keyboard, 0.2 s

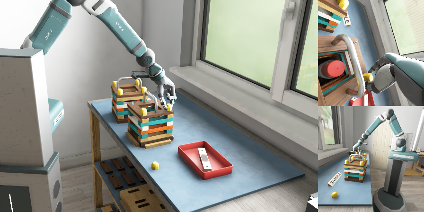R 57 538 1307, 17 94 -30, 66 12 74, 14, tips 15 26 123, 17 66 124, 6 43 71. Base. Camera 714, 1 38 92, 100 -3 0

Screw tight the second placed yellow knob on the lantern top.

> i1 e1 j1 x14 thumb 3 17 -5 index 2 -15 -5 middle 0 0 -2
